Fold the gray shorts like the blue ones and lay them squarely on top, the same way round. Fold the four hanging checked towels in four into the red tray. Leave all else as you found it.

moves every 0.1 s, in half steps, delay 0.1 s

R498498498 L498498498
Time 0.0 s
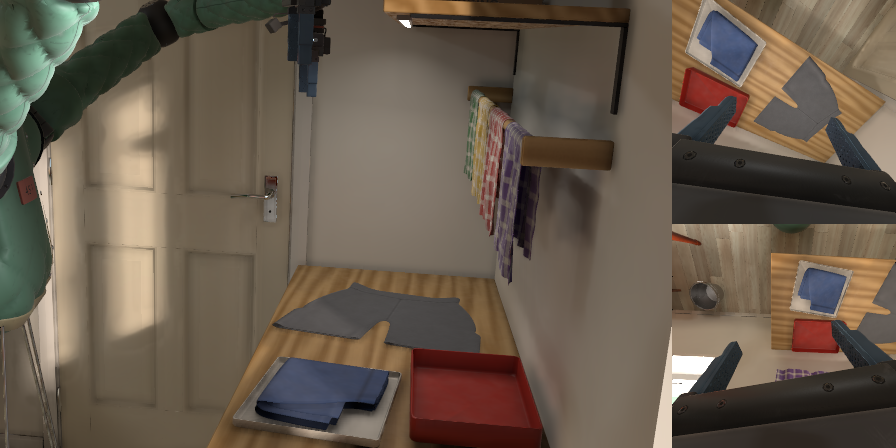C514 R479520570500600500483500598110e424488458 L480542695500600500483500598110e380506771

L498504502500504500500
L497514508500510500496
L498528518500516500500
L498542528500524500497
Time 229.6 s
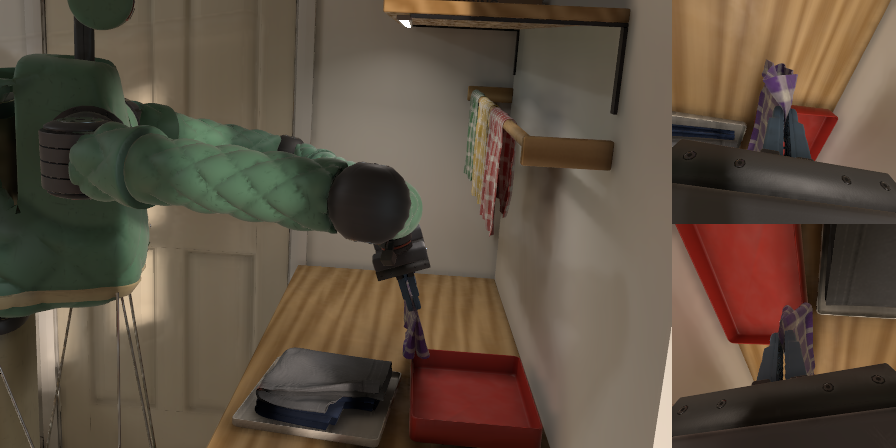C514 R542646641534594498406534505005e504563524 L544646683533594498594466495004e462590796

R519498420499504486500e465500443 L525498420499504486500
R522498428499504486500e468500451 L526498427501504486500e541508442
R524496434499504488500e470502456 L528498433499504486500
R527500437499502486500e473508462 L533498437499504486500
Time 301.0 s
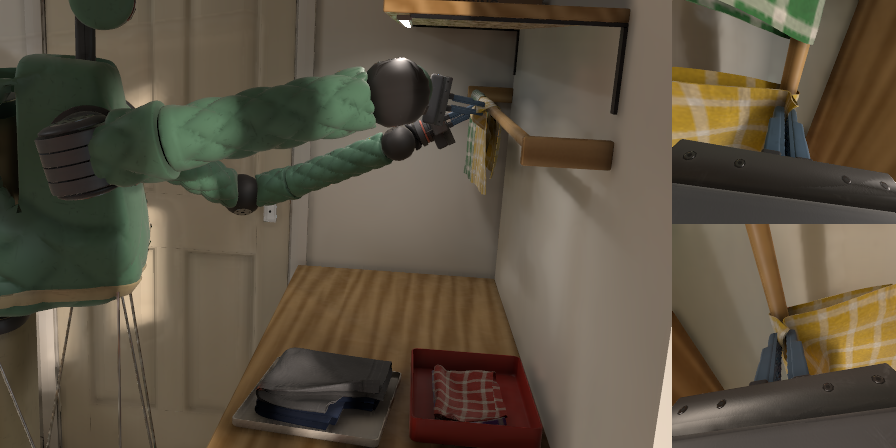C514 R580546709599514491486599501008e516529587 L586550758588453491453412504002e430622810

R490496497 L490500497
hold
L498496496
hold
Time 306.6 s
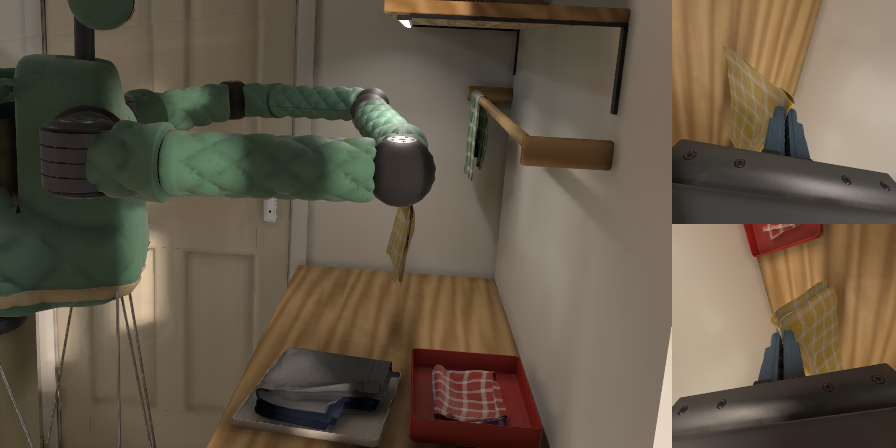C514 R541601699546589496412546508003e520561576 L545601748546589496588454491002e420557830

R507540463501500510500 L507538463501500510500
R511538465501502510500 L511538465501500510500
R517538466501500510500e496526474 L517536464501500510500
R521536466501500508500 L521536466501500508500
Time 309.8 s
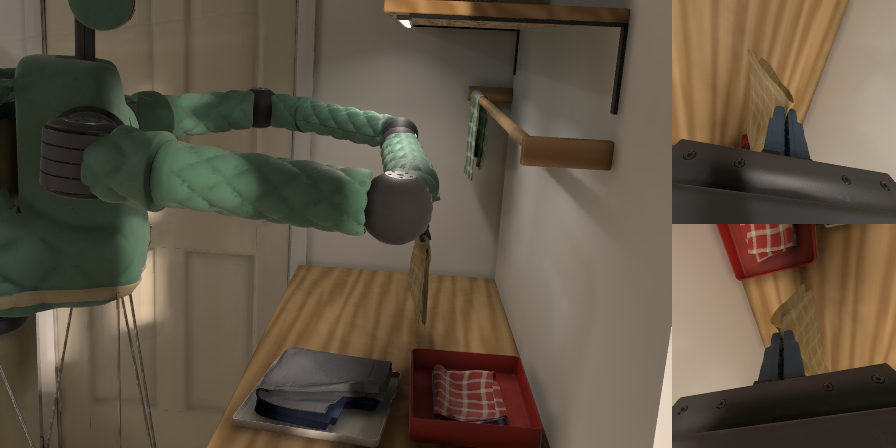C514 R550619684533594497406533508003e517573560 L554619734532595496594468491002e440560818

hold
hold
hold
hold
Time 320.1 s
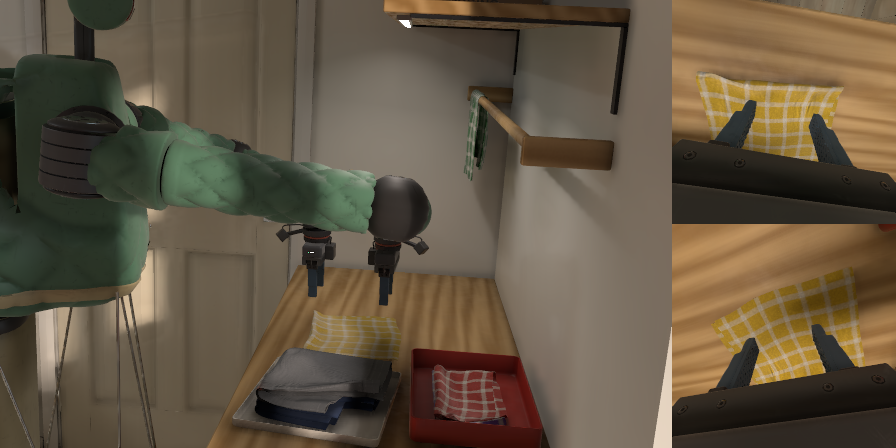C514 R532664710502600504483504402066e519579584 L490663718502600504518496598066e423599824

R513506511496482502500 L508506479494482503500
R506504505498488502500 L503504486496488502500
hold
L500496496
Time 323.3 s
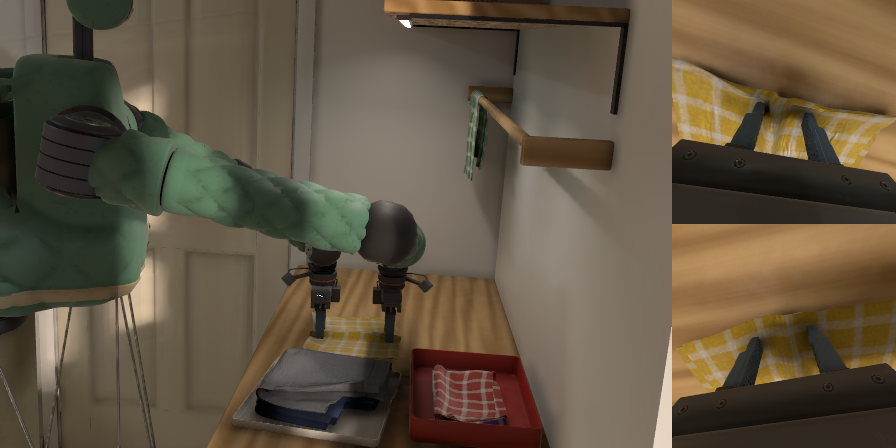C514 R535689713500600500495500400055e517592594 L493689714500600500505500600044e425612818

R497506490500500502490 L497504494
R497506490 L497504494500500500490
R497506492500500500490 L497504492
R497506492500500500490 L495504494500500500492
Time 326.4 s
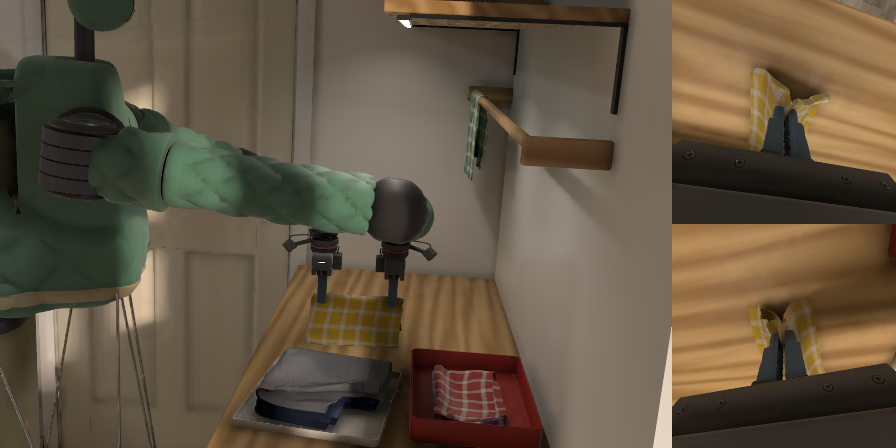C514 R536666709500600502493502400005e519580587 L493666712500600502507498600004e429604819

R503448492502504500500 L504450502502504500500e510474501
R501452494502504500500 L502452502
R501460494 L502460500502502500500
R502472496502502500500 L500474498
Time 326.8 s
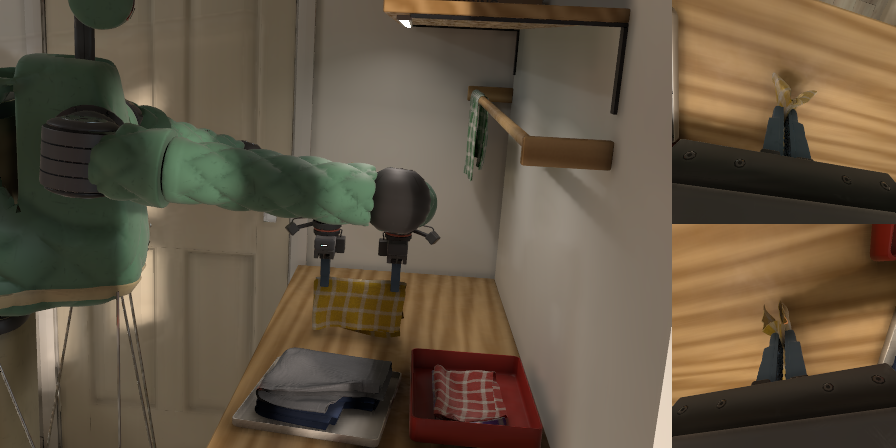C514 R537656708500600503490503401005e520575584 L494656712500600503510497599004e431599819

L500482498500502500500
R500494498
hold
L498498498
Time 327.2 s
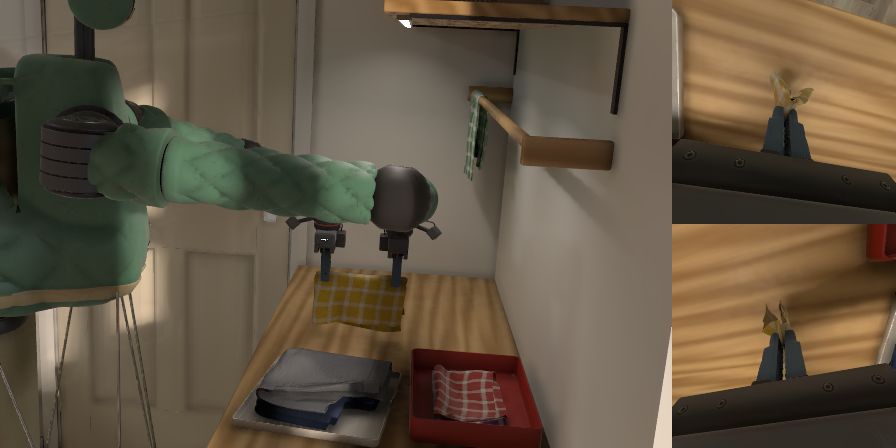C514 R537654708500600504489504401005e520574583 L495654712501600503511497599004e431597819

hold
hold
hold
hold
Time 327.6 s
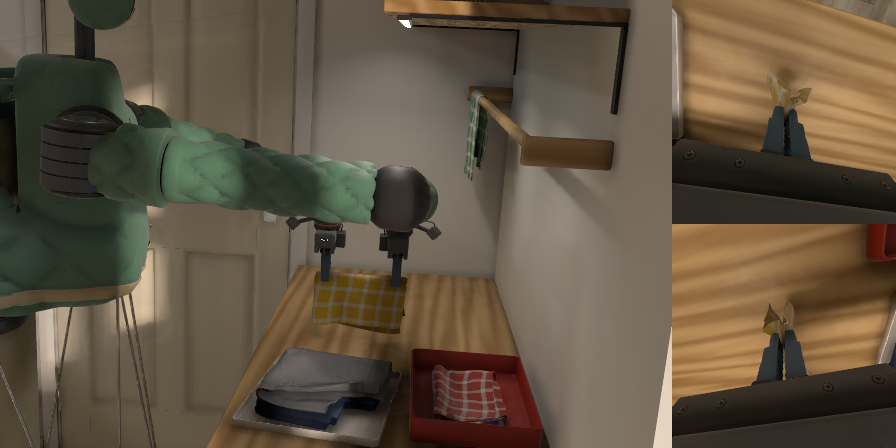C514 R537654708500600504489504401005e520574583 L495654712500600503511497599004e431597819

hold
hold
hold
hold
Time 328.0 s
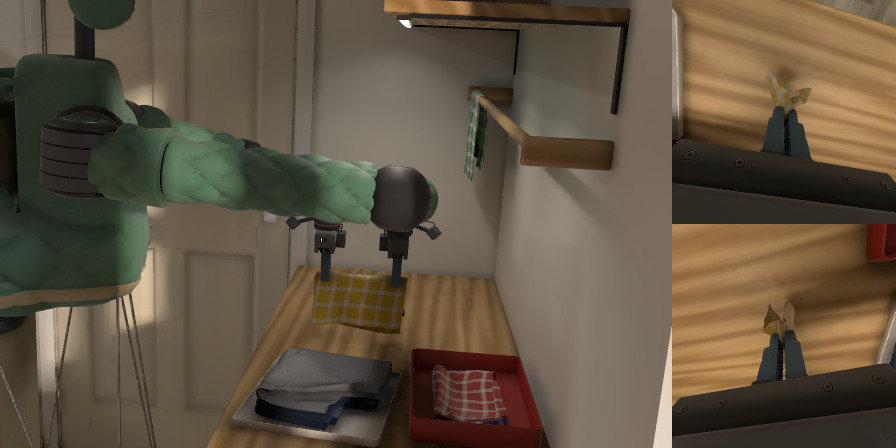C514 R537654708500600504489504401005e520574583 L495654712500600503511497599004e431597819

hold
hold
hold
hold
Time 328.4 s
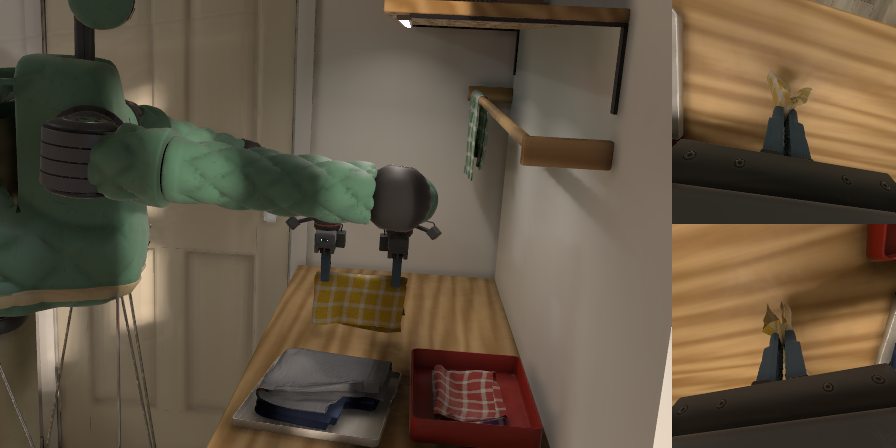C514 R537654708500600504489504401005e520574583 L495654712500600503511497599004e431597819

hold
hold
hold
hold
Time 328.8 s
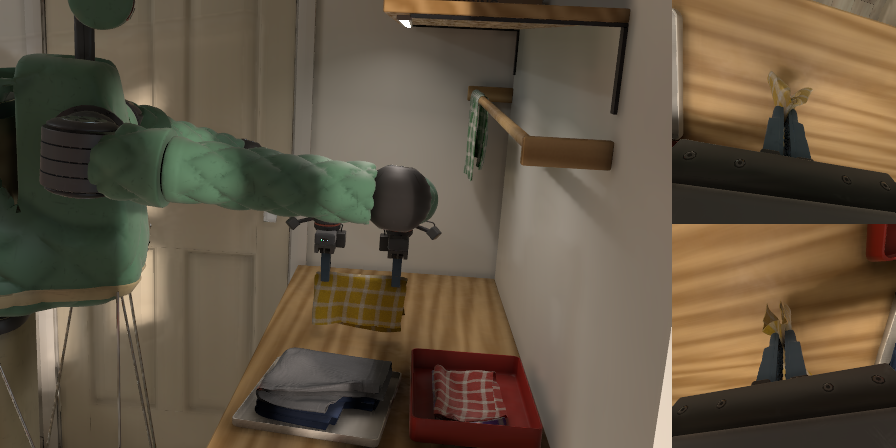C514 R537654708500600504489504401005e520574583 L495654712500600503511497599004e431597819

hold
hold
hold
hold
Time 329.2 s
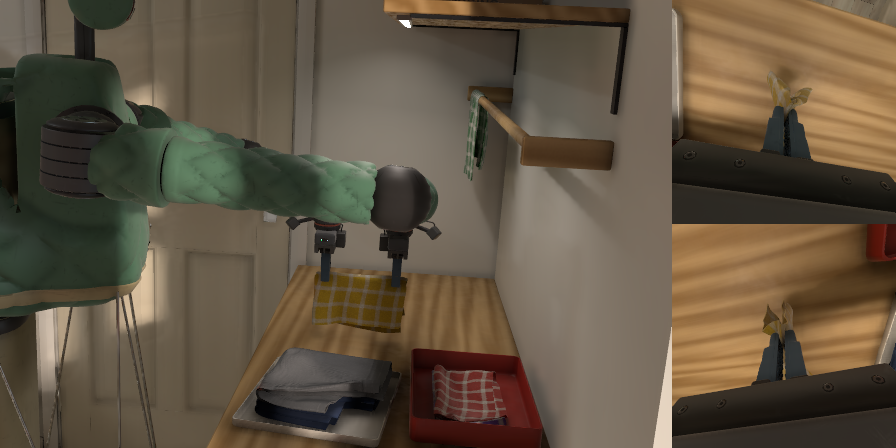C514 R537654708500600504489504401005e520574583 L495654712500600503511497599004e431597819

hold
hold
hold
R500496496 L500496498
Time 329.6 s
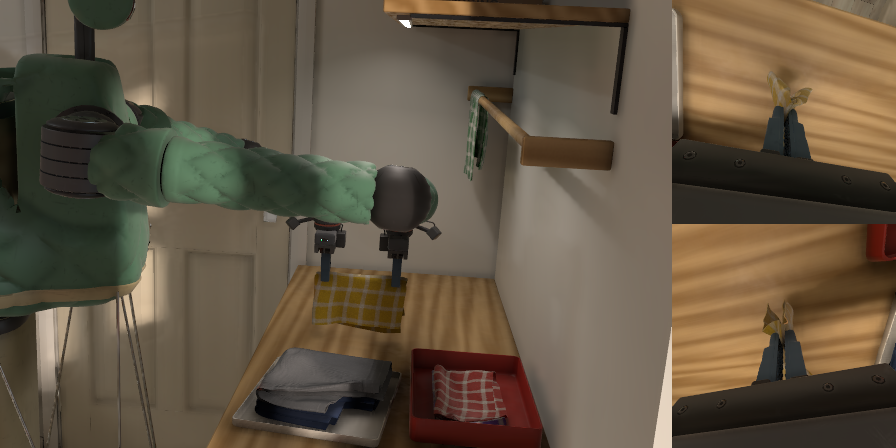C514 R537654708500600504489504401005e520574583 L495654712500600503511497599004e431597819

R503492494500506500500 L504492502502506500500
R507486489502512498500 L512488505504512500500
R512478481504520498500 L521480506504520498500
R518474472506526497500 L529474508506526497500
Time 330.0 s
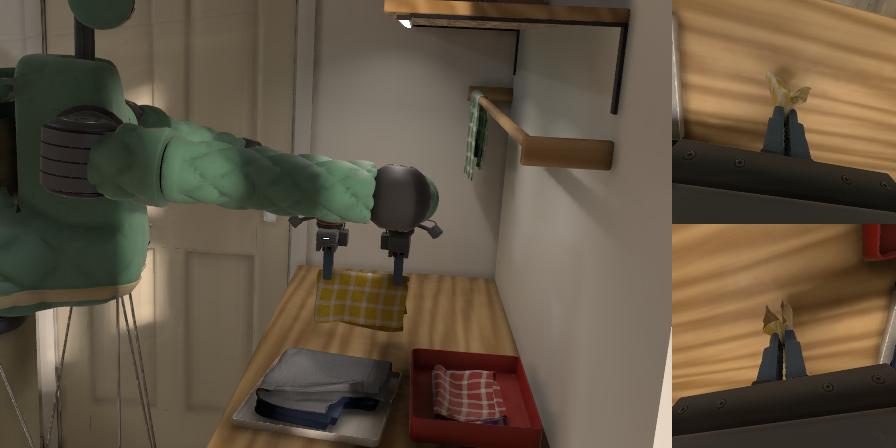C514 R538652707501600504484505401005e520573582 L497652714501600505517495599004e432597819

R519472466506530497500 L533472507506530497500
R519472464508532497500e497494466 L537470505508532497500
R521472462508532497500 L539472505508532495500
R519472460508532495500 L538474503508534495500
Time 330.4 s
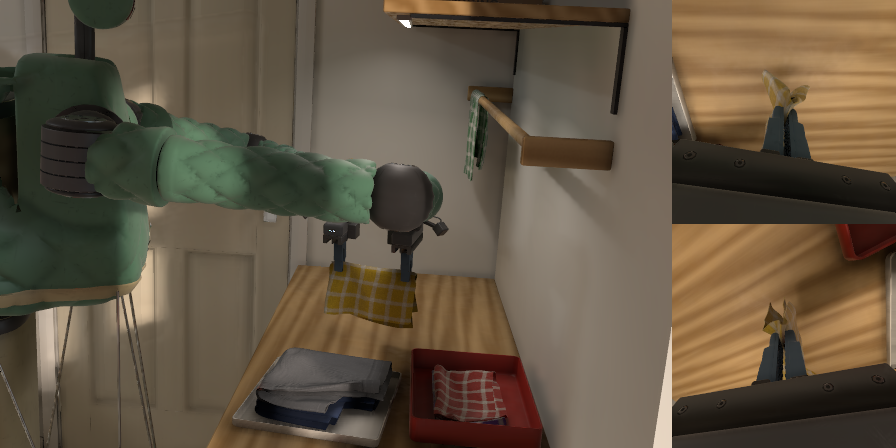C514 R543647700504600509462510408005e519571573 L504647715504600508538490592004e435593818

R516476456506534495500 L538478501506534497500
R516478454506534497500 L538478499508534497500
R514484453506532497500 L538482497508532495500
R512488449506534497500e492500459 L538488495508532495500
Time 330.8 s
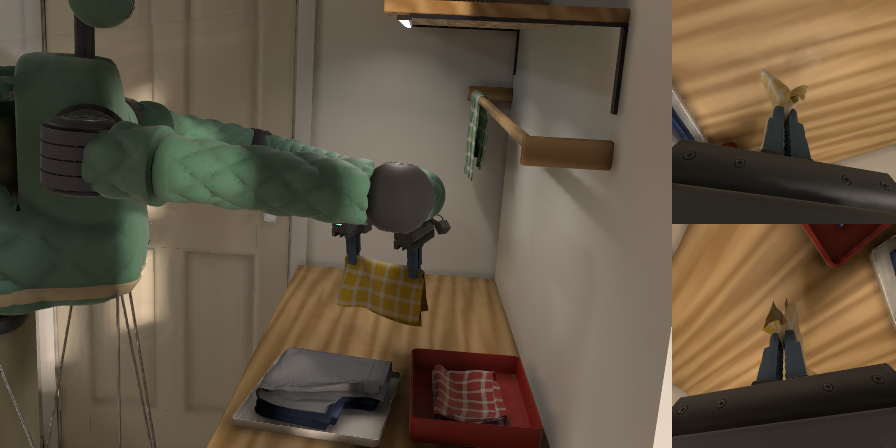C514 R547643692509599512442515420005e518569563 L513643716509599512559485580004e440589816

R507490445506530495500 L537492489505530494500e527492484
R505492441505528492500 L539492483505528492500
R504490435505526490500 L538488473505526492500
R502498430503524492500 L533496461503524492500
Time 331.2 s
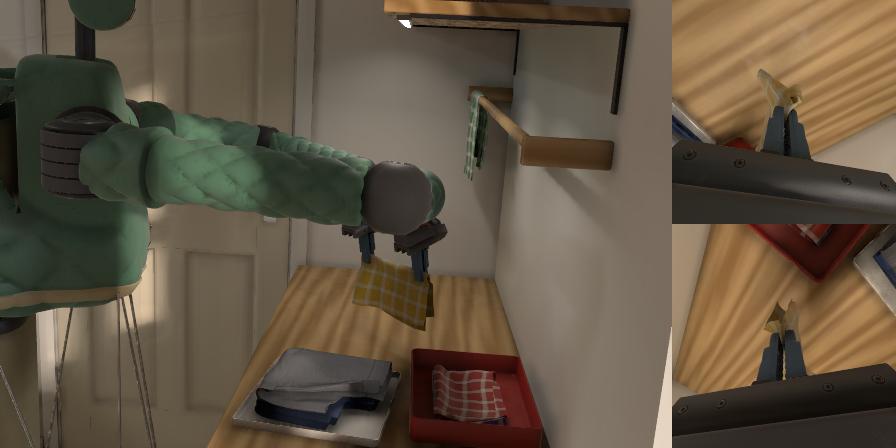C514 R549641680517598513427521435005e515567552 L521641713517598513574479564004e444586813

R503494421503526492500 L536494449503526490500
R501494420503526492500 L535496445505526492500
R501494416503526492500 L533496437505524492500
R500496412503526492500 L532496431505524492500e552500451
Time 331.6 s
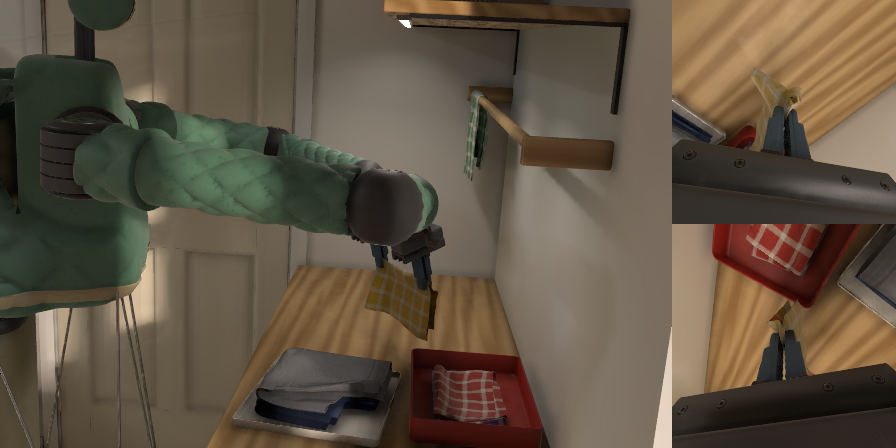C514 R549641664525596512417527451005e510568537 L529641703525596512583473549004e452586807

R498496412503524492500 L532496427503526492500e552500447
R498496412503526490500 L533494423503526490500e551502445
R501496414503526490500 L531496421503526490500e551504441
R501496418503526492500 L532496425505524490500
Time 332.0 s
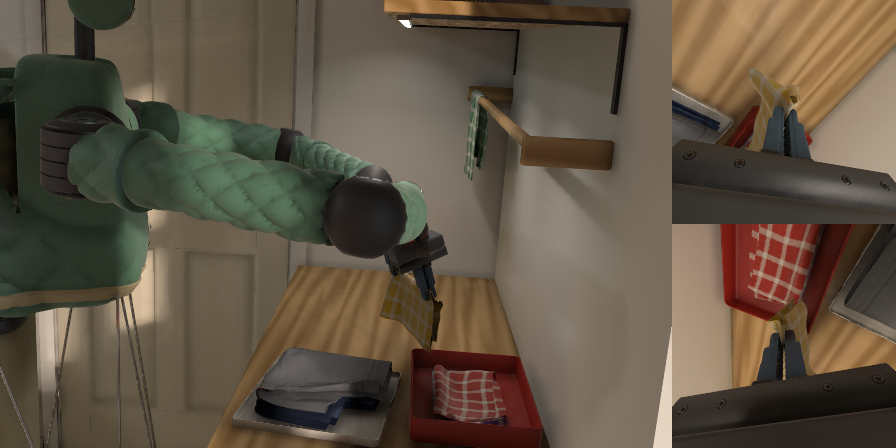C514 R549641646533594510412534468005e503568521 L536640687533594509588466532004e462586797

R501494420503526492500 L534496425505526492500
R500496428503526492500e470502456 L534496429503526492500
R502496434503526492500 L534496435503526492500
R505494441501524492500 L533496443503524490500
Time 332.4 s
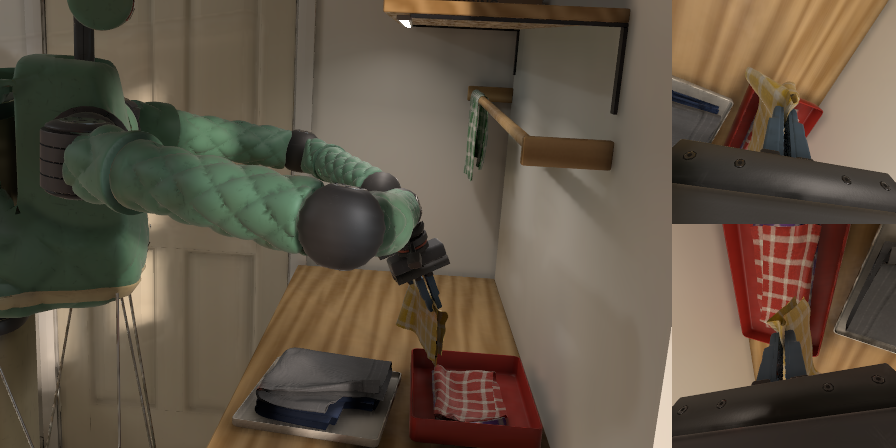C514 R550640629540591505410541486005e494568508 L544640671540592505591460514004e471585786

R507496445501518490500 L538496447501518488500
R512498449501512486500 L538498451501512486500e526504458
R518502450499510484500 L538500455501510486500e524506458
R522502454499508484500 L538502455499508484500e522510458
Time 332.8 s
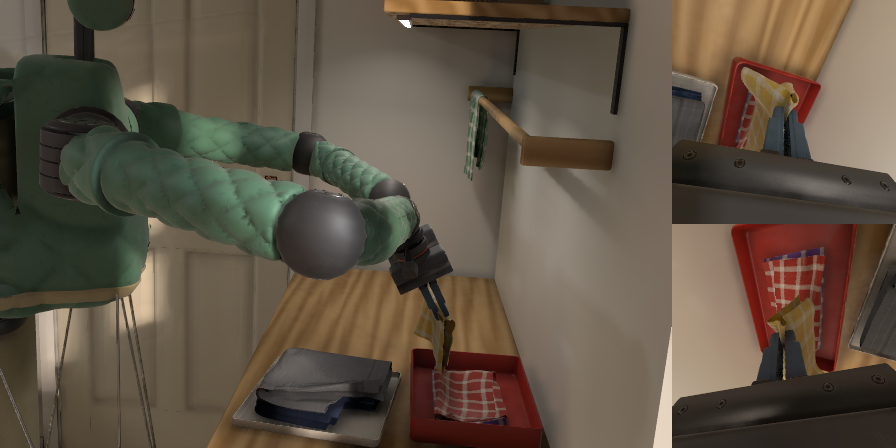C514 R552640618548588501412548497005e487569500 L553640660548588501588452502004e477585777

R526504456499508486500 L541506458499506484500
R528506457499508484500 L541506458499508484500
R533508461501508484500 L541508462499508484500
R535510463501506484500 L541510462499508484500
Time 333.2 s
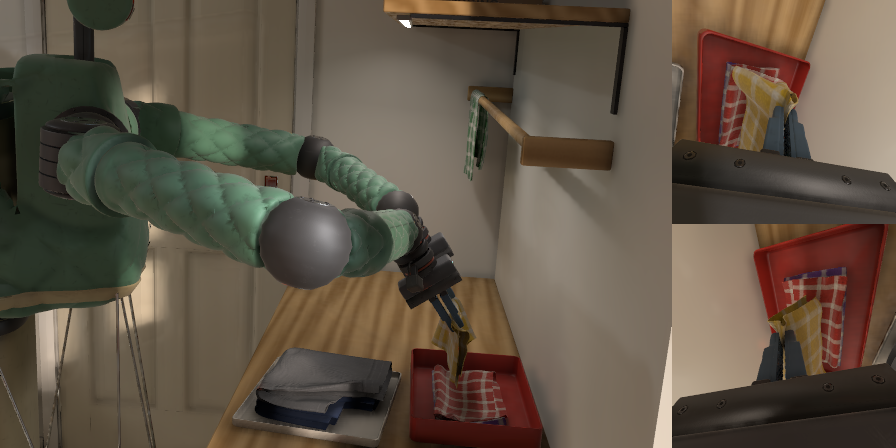C514 R559642608557582497418558502005e483571495 L562642650557582498582443498004e481587769

R535510465499506486500 L537512465501506486500
R531510469499506488500e500508502 L533510469501506486500
R524506480499506490500 L526506476499506488500
R517502486499504492500 L519502484499504492500
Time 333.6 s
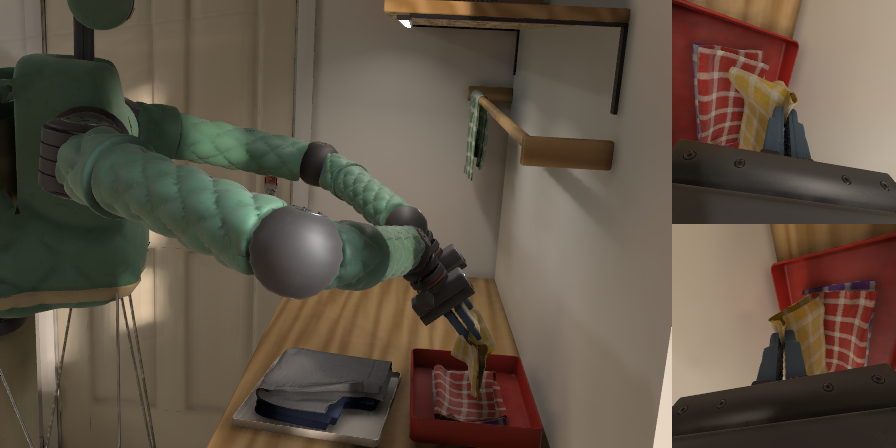C514 R566645601565576495424565506005e480573492 L570645643565576495576435494004e484590762

R508500495 L507500493
hold
R498496502500500498500
hold
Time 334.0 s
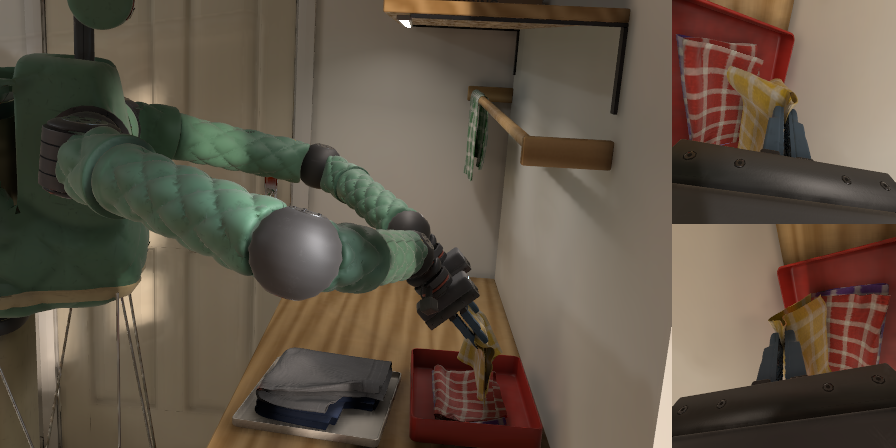C514 R568646599566575494426567507005e480573492 L572646641566575494574433493004e485591760

hold
hold
hold
R496494504 L496496504
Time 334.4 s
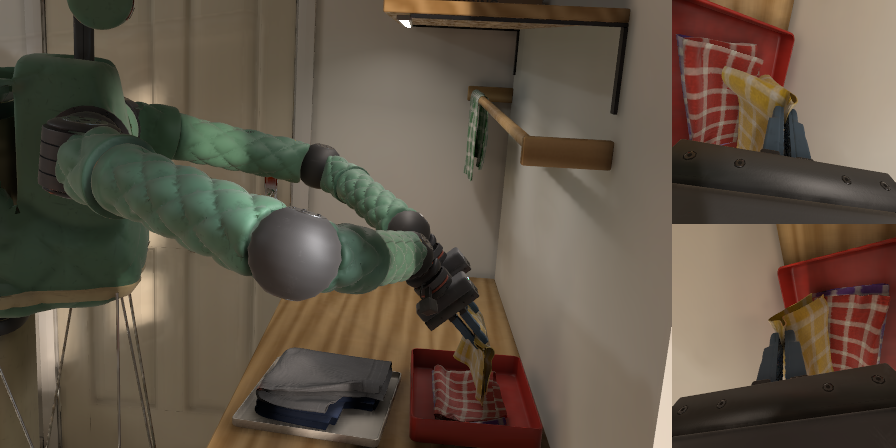C514 R568646599567574494426567507005e480573492 L572646641566575494574433493004e485591760

L497496506
hold
R498496502
hold
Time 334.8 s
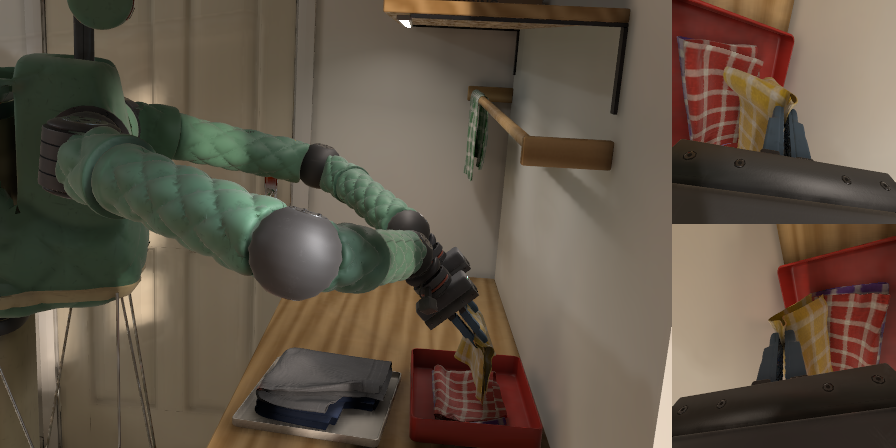C514 R568645600567574494426567507005e480573492 L572646642566575494574433493004e485591761

hold
hold
R496496502
hold
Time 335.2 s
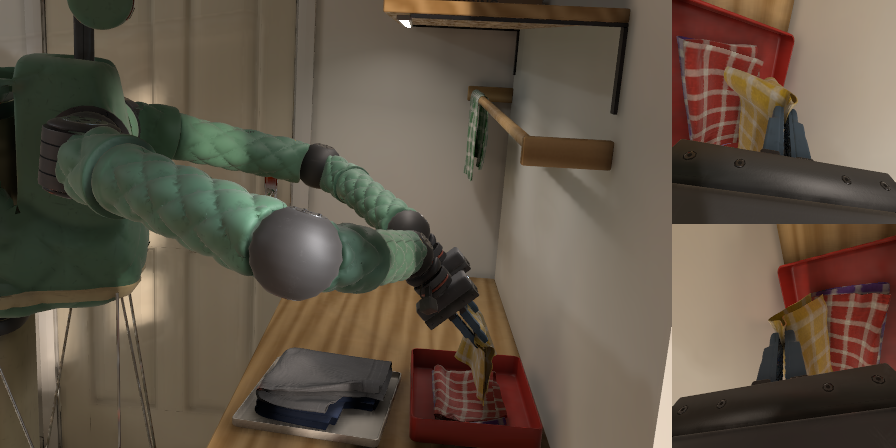C514 R568645600567574494426567507005e480573492 L572646642566575494574433493004e485591761

hold
hold
hold
hold
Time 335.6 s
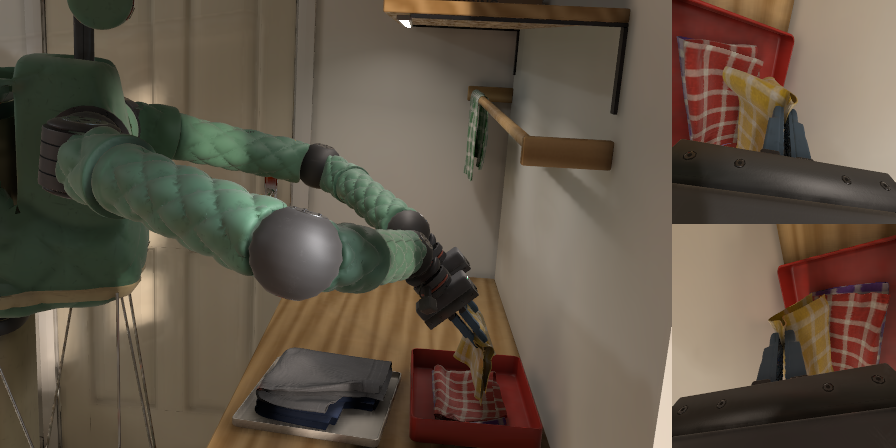C514 R568645600567574494426567507005e480573492 L572646642566575494574433493004e485591761

hold
hold
hold
hold
